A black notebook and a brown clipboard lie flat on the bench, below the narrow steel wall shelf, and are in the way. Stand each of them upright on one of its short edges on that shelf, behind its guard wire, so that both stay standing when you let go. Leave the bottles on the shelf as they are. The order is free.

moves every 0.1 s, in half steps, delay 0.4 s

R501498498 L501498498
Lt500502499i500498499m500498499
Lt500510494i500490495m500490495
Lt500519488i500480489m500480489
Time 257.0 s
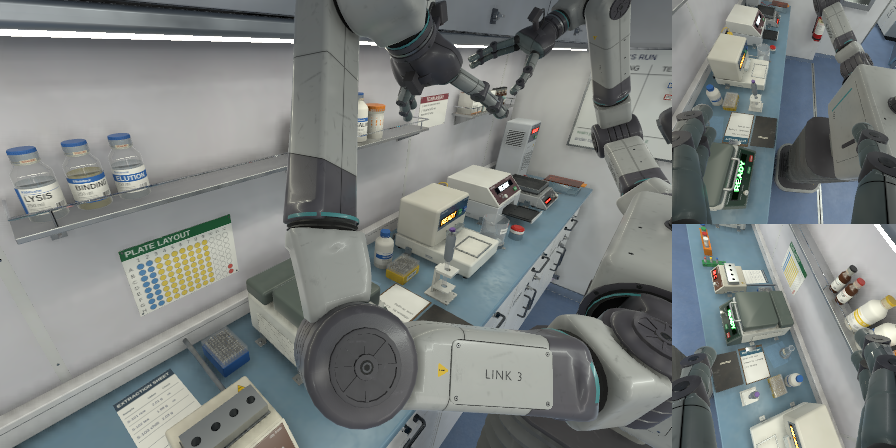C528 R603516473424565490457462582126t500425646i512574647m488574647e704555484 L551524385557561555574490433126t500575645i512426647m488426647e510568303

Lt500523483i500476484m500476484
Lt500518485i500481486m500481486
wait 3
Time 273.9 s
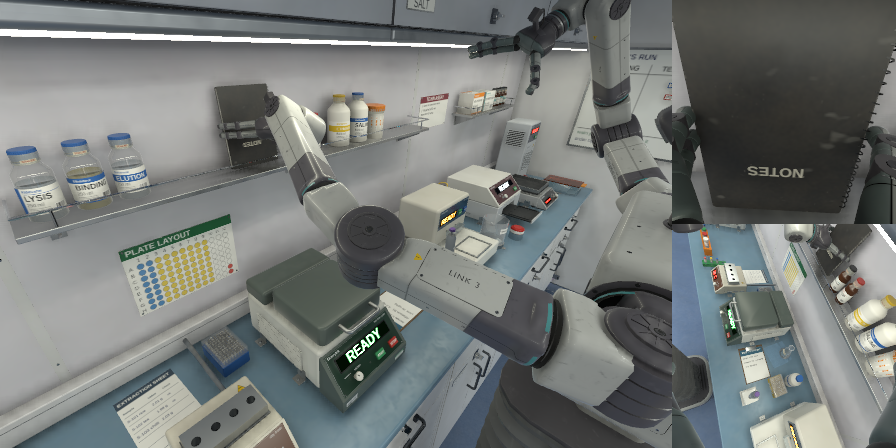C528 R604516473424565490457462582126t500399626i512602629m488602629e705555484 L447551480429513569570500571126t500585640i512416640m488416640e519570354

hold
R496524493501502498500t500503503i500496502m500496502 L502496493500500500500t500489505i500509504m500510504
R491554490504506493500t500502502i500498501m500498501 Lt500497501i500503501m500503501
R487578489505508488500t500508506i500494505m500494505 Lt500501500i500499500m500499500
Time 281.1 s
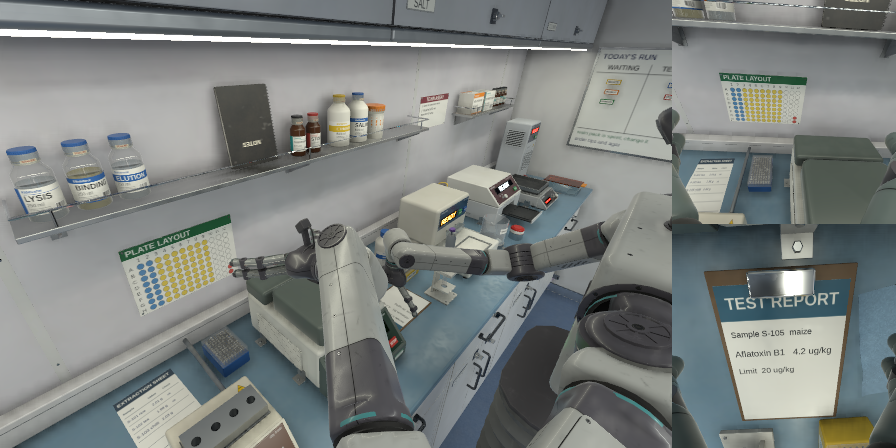C528 R555694467499600501429499570126t500404630i512596633m488596633e651645456 L475596394431521569570500571126t500597630i512405633m488404633e527583261

R504528499
R502526500
R502524501
R504514501
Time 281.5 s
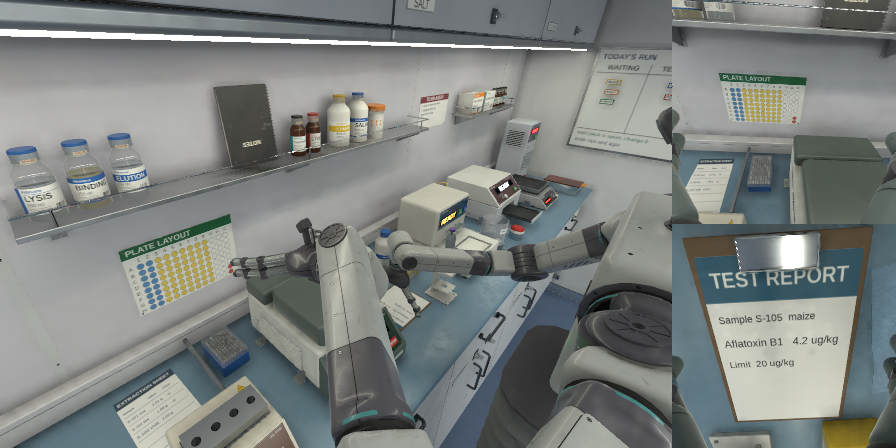C528 R557698470500600500429499570126t500404630i512596633m488596633e653646457 L475596394431521569570500571126t500597630i512405633m488404633e527583261

hold
R502498500
hold
Rt500501501i500497501m500497501
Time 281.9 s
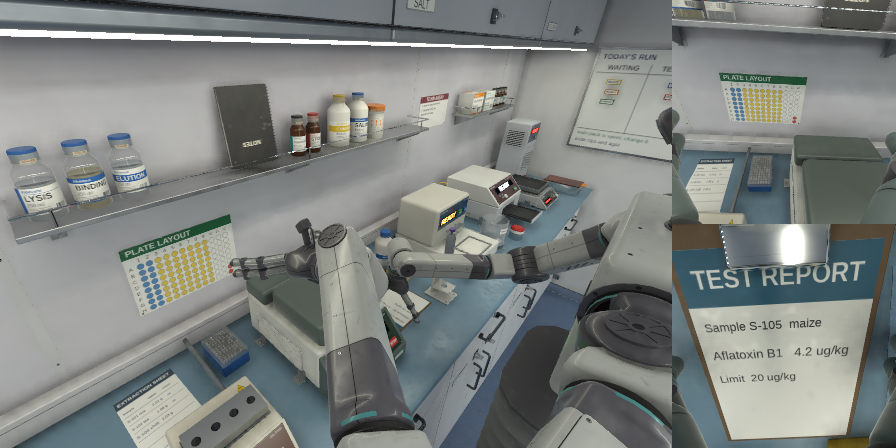C528 R557704470500600501429499570126t500404630i512596633m488596633e653647455 L475596394431521569570500571126t500597630i512405633m488404633e527583261

Rt500507506i500495503m500495503
Rt500503503i500495503m500495503
Rt500504503i500495504m500495504
Rt500504503i500496503m500496503
Rt500502501i500498501m500498501
Rt500508505i500493503m500493503
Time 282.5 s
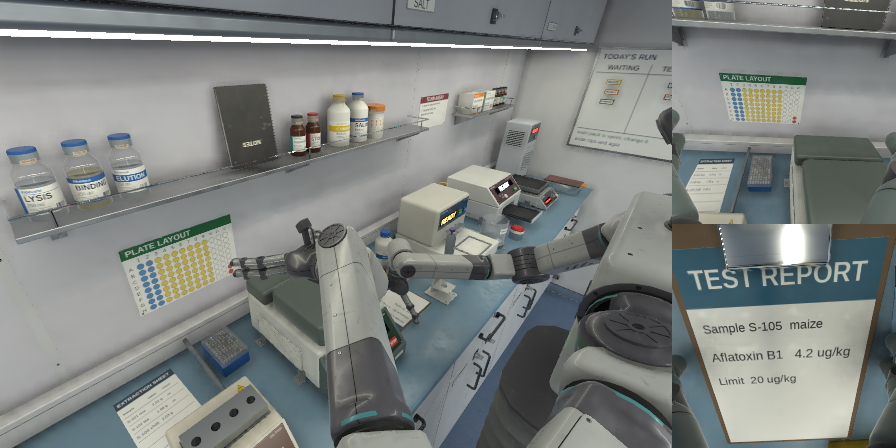C528 R557705470499600501429499570126t500408634i512592635m488592635e653647455 L475596394431521569570500571126t500597630i512405633m488404633e527583261

Rt500515508i500488506m500488506
Rt500516508i500488506m500488506
Rt500510505i500493504m500493504
Rt500505503i500497502m500497502
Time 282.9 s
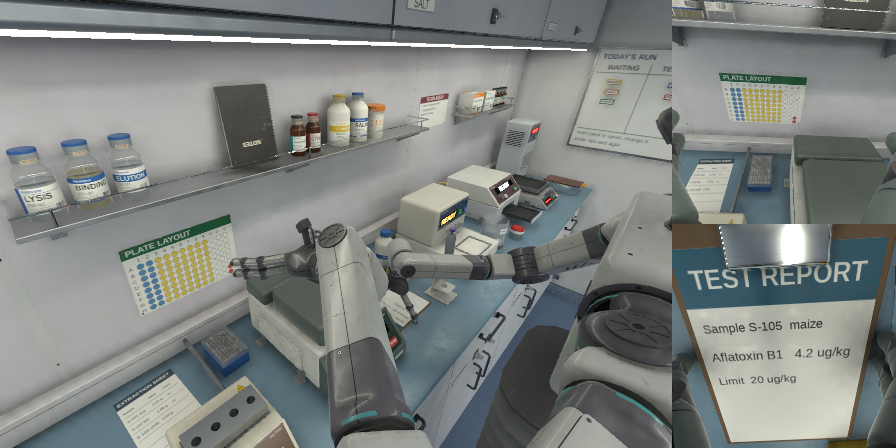C528 R557705470500600501429499570126t500411636i512587638m488587638e653647455 L475596394431521569570500571126t500597630i512405633m488404633e527583261

Rt500501501i500501500m500500501
Ri500499500
Rt500503502i500498501m500498501
Rt500504503i500497502
R505500497t500503501i500499501m500499500
R515500486t500502501
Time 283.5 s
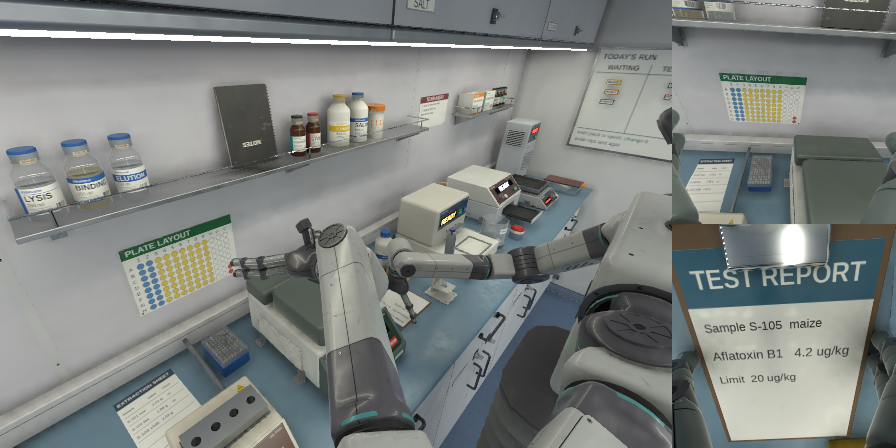C528 R557704470499600501429499570126t500413638i512585639m488585640e653647455 L475596394431521569570500571126t500597630i512405633m488404633e527583261

R526502473t500501500i500499500
R538502460t500499500m500499501
R544502450i500499501
R546500450i500498501m500498501
R547500448t500501501i500499501m500499501
R547502448m500498501
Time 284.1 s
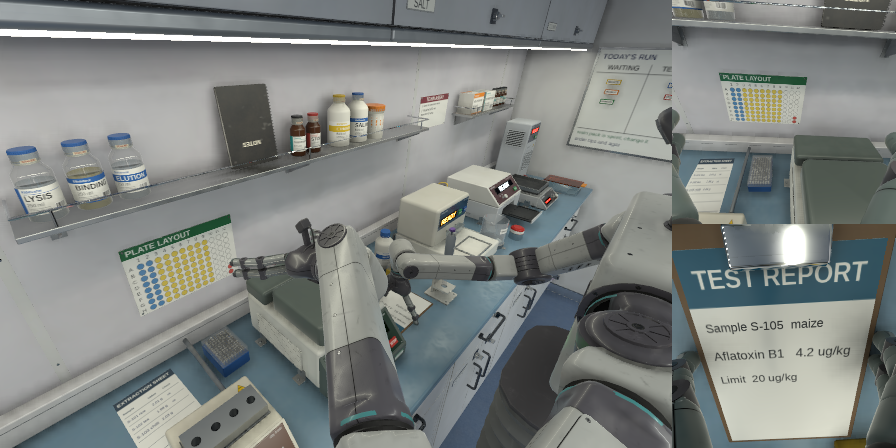C528 R560704467499600501429499570126t500414638i512586639m488586639e656648455 L475596395431521569570500571126t500597630i512405633m488404633e527583261

R546502450m500499501
R546502450
R545502448e539510491
R545502448
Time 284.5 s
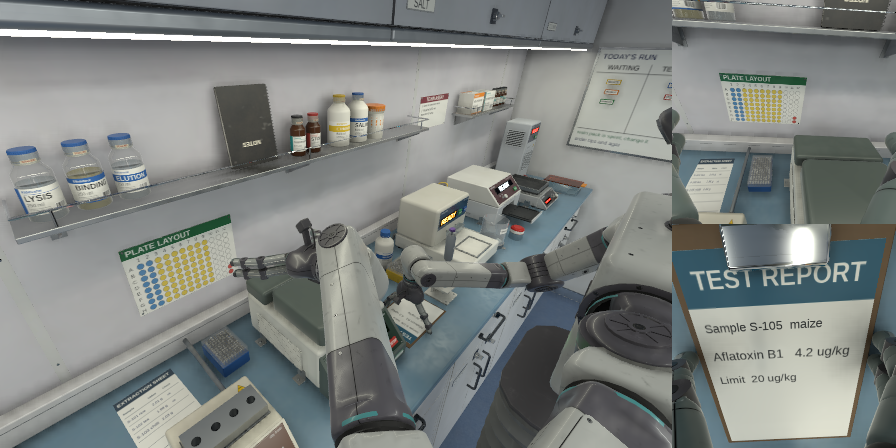C528 R568704457499600501429499570126t500412638i512586639m488586639e665653453 L475595394431521569570500571126t500597630i512405633m488404633e527583261

R547502448
R547502448
R546502450
R545502448
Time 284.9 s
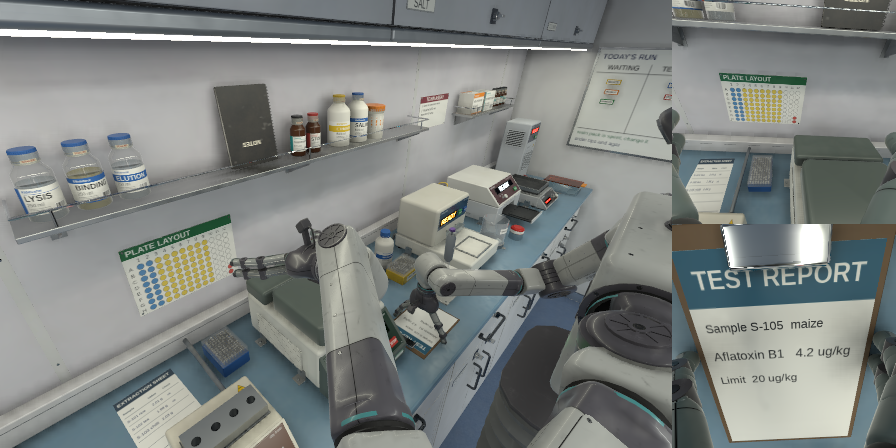C528 R578704446499600501429499570126t500413638i512586639m488586639e675656450 L475596394431521569570500571126t500597630i512405633m488404633e527583261

R545502448
R544502452
R539500458
R524500474
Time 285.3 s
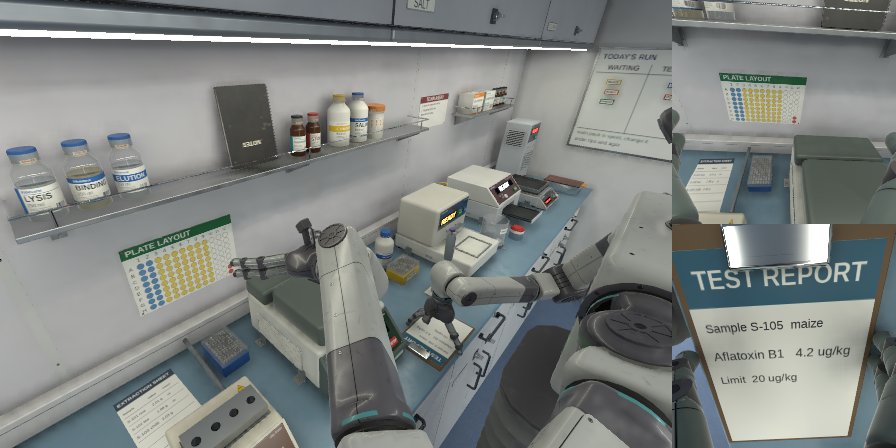C528 R588704436499600501429499570126t500413638i512586639m488586639e683659447 L475596394431521569570500571126t500597630i512405633m488404633e527583261

hold
hold
hold
Ri500499500m500499500
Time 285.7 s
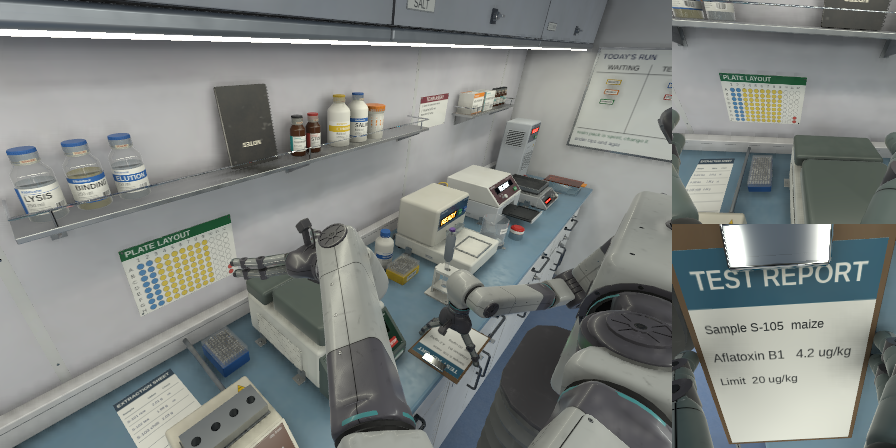C528 R595704427499600501429499570126t500413638i512587639m488587639e689660444 L475596394431521569570500571126t500597630i512405633m488404633e527583261

Rt500501500i500501500m500501500
Rt500499499i500501499m500501499
Rt500498499i500502499m500502499
Rt500497498i500502498m500502498
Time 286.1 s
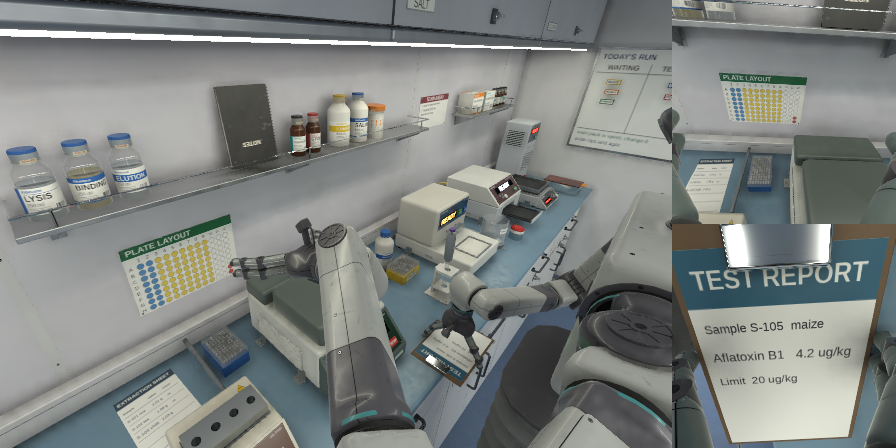C528 R596705426499600501429499570126t500413638i512588638m488588639e689660444 L475596394431521569570500571126t500597630i512405633m488404633e527583261

Rt500496498i500503498m500503498
Rt500496497i500504497m500504496
Rt500498498i500502499m500502498
Ri500500499
Rm500499500
R504488501
R504472501
R509460504
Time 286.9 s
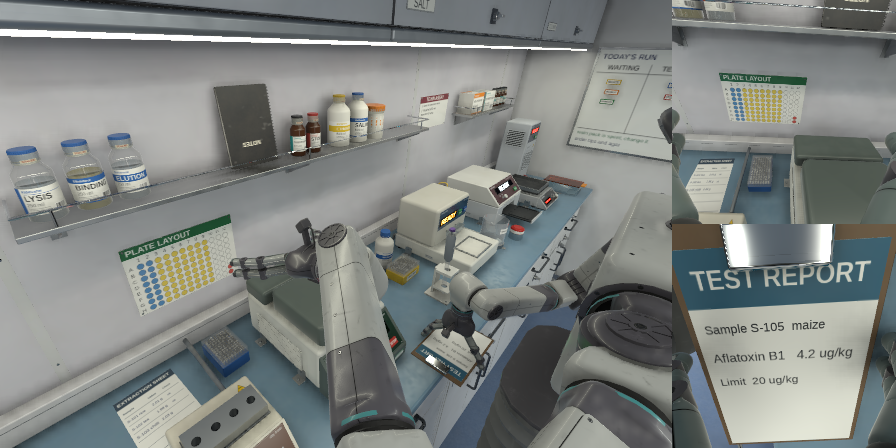C528 R596705426500600501429499570126t500408635i512592635m488592635e689660444 L475596394431521569570500571126t500597630i512405633m488404633e527583261

R517456510e504492516
R525460517
R532462521
R529470518
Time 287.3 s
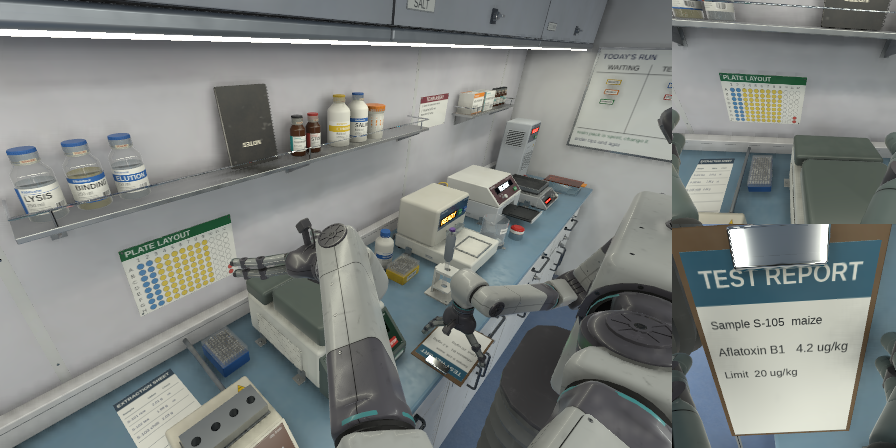C528 R596701426499600501429499570126t500408635i512590635m488590635e689660444 L475596394431521569570500571126t500597630i512405633m488404633e527583261

R514484509
hold
R502498500
hold
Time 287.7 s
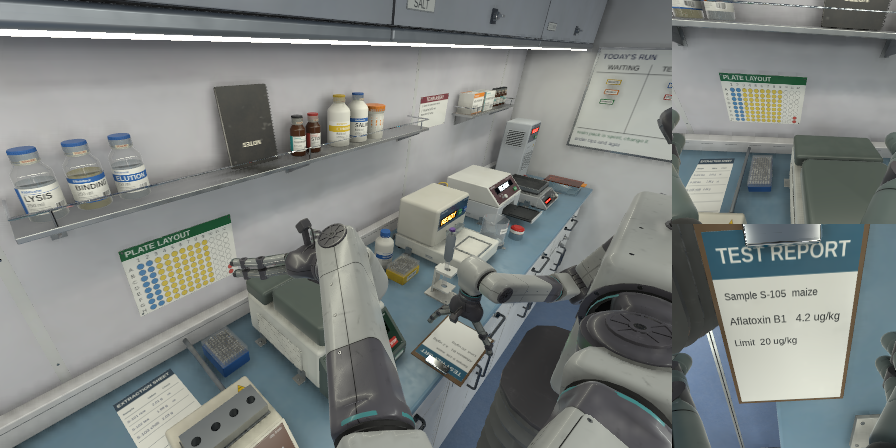C528 R602692430499600501429499570126t500408635i512591635m488591635e693658448 L475596395431521569570500571126t500597630i512405633m488404633e527583261

hold
hold
R504500499
hold
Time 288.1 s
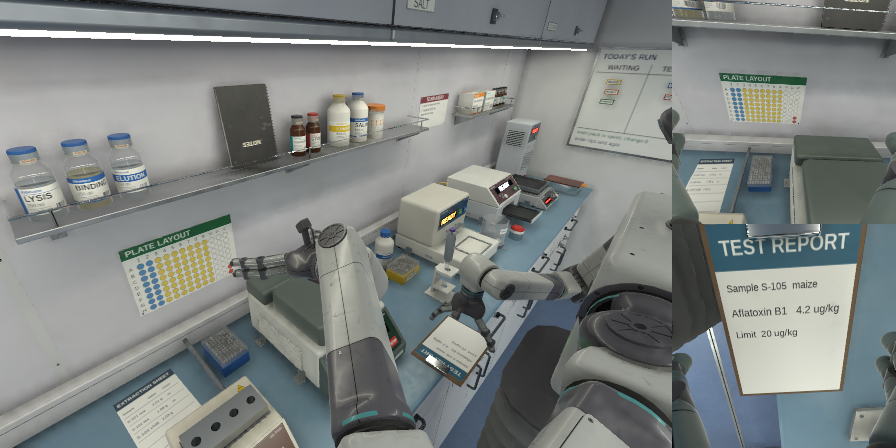C528 R602692431499600501429499570126t500408635i512591635m488591635e693657448 L475596394431521569570500571126t500597630i512405633m488404633e527583261

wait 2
R512496505492506502500t500506505i500496504m500496504
R521494509487512505500t500512508i500490507m500490507
R529494511481518507500t500513509i500489508m500489508
R534492514477520506500t500514507i500488508m500488508
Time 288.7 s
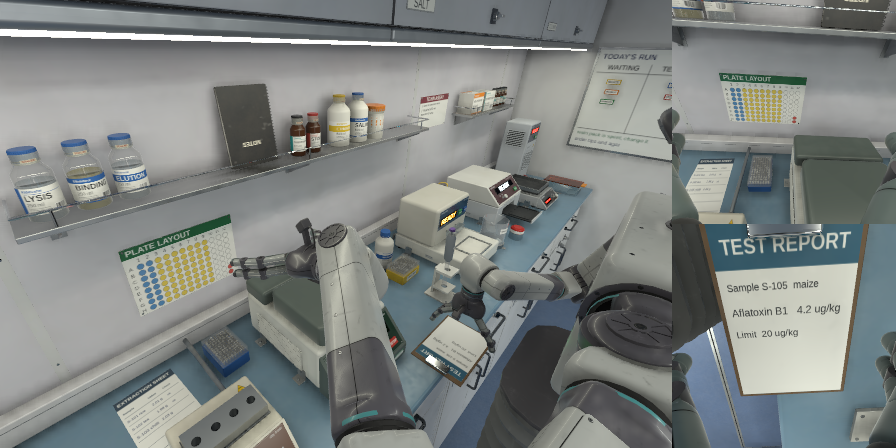C528 R602692431500600501429499570126t500408635i512591635m488591635e694657448 L475596394431521569570500571126t500597630i512405633m488404633e527583261

R537492516473522507500t500511504i500489506m500489506
R539492515473524509500t500510502i500487504m500487504
R539492515473526509500t500505501i500487502m500487502
R539492515473526509500i500489500m500488500
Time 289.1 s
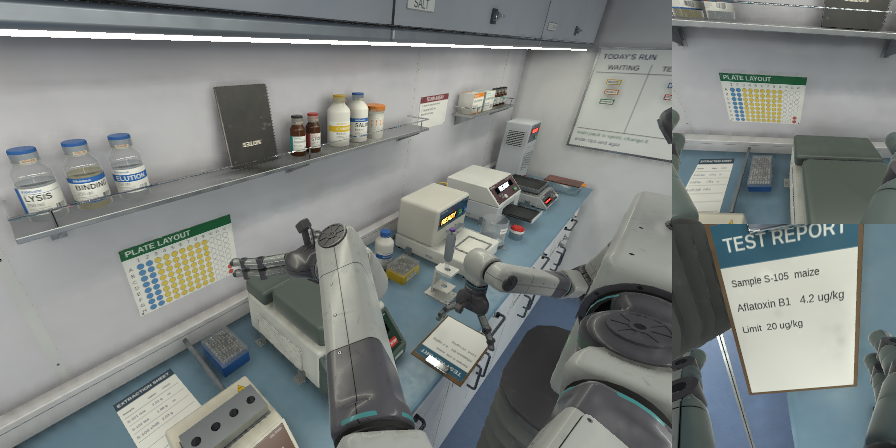C528 R606692432496599490436505577126t500419643i512582642m488582642e700657448 L475596394431521569570500571126t500597630i512405633m488404633e527583261

R539494515471524507500t500501500i500489500m500490500
R541494515471524507500t500505499i500489499m500490499
R539494515473524509500t500510500i500489500m500489500
R541492515473524509500t500510500i500489500m500489500
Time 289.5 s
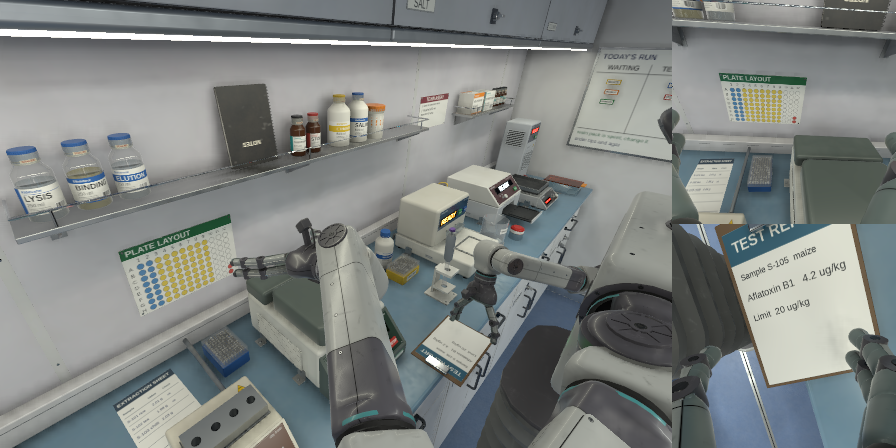C528 R615690436486594470452520585117t500430646i512565647m488564647e717653444 L475596394431521569570500571126t500597630i512405633m488404633e527583261

R541492515473524509500t500510500i500488500m500488500
R539494515473524507500t500509500i500488500m500488500
R539494515471526507500t500508500i500488500m500488500
R541494515471526509500t500509500i500488500m500488500
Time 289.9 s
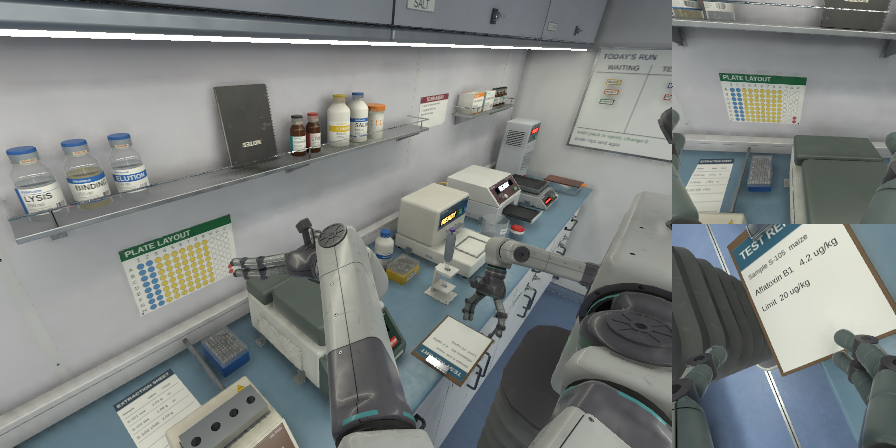C528 R621689439475586456465535587098t500438646i512553647m488553647e726650439 L475596395431521569570500571126t500597630i512405633m488404633e527583261

R540496513471524509500t500509500i500488500m500488500
R538498511471524507500t500510500i500488500m500488500
R531500509473524507500t500510500i500488500m500488500
R528504506473524509500t500510500i500488500m500488500
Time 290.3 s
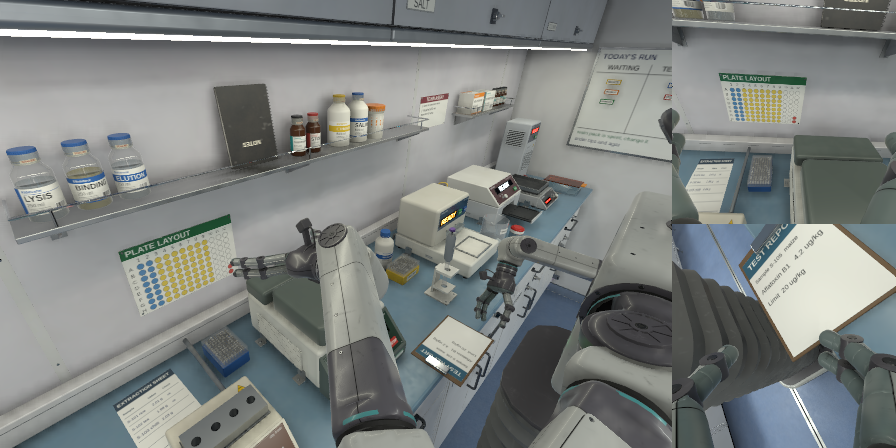C528 R629687442462574445478551583074t500448646i512539647m488539647e736647431 L475596395431521569570500571126t500597630i512405633m488404633e527583261

R523510503471524509500t500512500i500495500m500494500
R521514501471524509500t500512500i500495500m500494500
R516518498473524507500t500513500i500496500
R513522495473526507500t500513500
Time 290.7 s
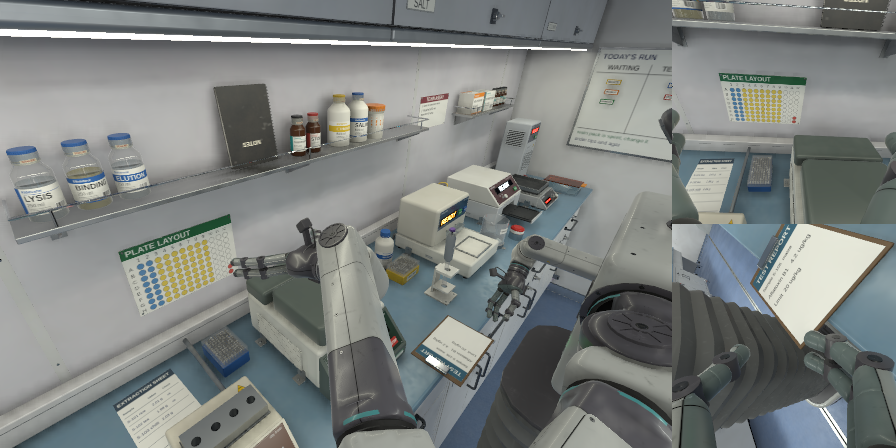C528 R636687444447560439490566574048t500460646i512525647m488525647e741646420 L475595395431521569570500571126t500597630i512405633m488404633e527583261

R511524493471526507500t500507498i500494498m500494498
R509524494473524509500t500503500i500499500m500499500
R509526494473524509500t500502500e483512455
R511526493471524509500
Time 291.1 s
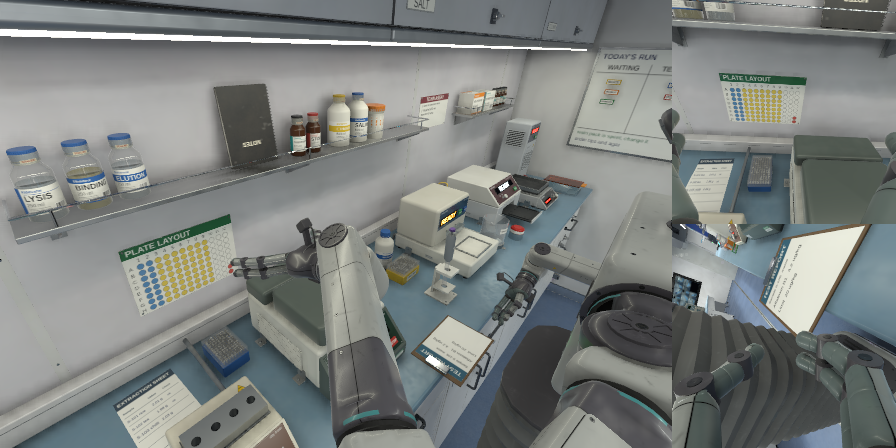C528 R639690444433543439498580560027t500474646i512519647m488518647e741647410 L475595394431521569570500571126t500597630i512405633m488404633e527583261

R510524491471524509500
R508522492473524507500
R508524492473526507500
R509524494473526509500
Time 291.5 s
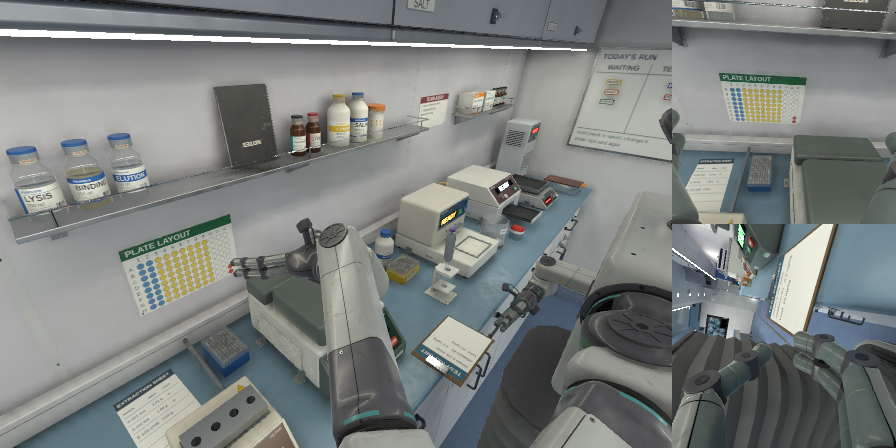C528 R641696443419525447503592539019t500481646i512517647m488517647e738650398 L475596394431521569570500571126t500597630i512405633m488404633e527583261

R509524494473524509500
R504520493475522506500
R491516490479518505500
R476514487485514506500
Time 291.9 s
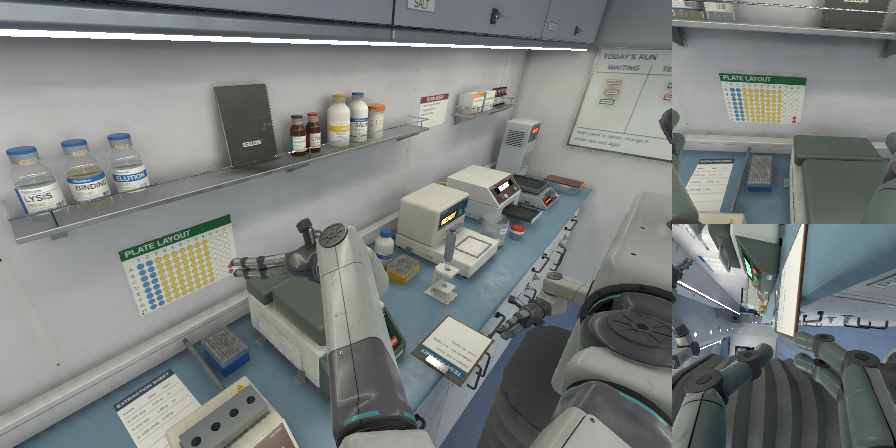C528 R642701442409511459503598519018t500481646i512517647m488517647e735651390 L475595394430521569570500571126t500597630i512405633m488404633e527583261

R462508489490508502500
R452502487494504501500
R447500486
R447500486
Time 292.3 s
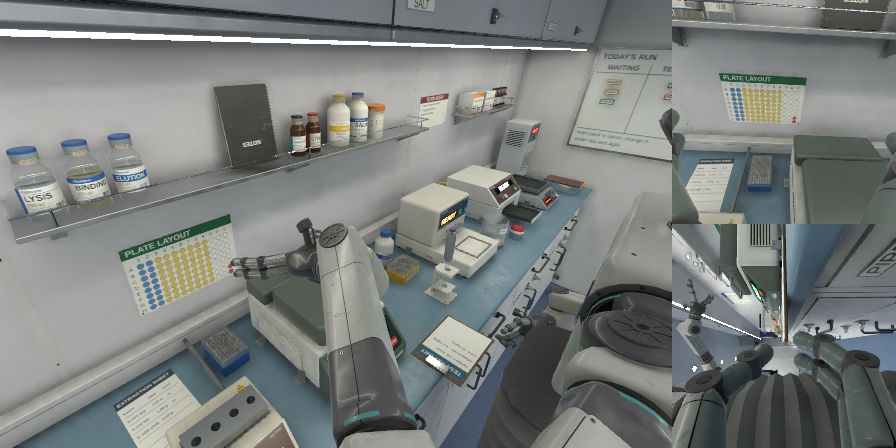C528 R640705440404501471500600503018t500481646i512517647m488517647e731652384 L475595394430521569570500571126t500597630i512405633m488404633e527583261

R450498487
R456498488
R474498494
hold
